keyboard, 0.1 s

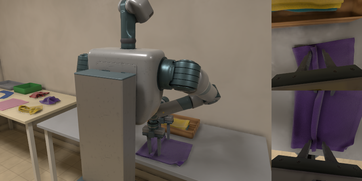R 121 704 1044, 8 100 -4, 90 -9 -43, 48. L 205 703 1226, 7 100 -4, 90 -8 -44, 48. Base. Camera 1532, 0 28 96, 100 -1 0

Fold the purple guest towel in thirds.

R> d10 s5 L> d10 s5
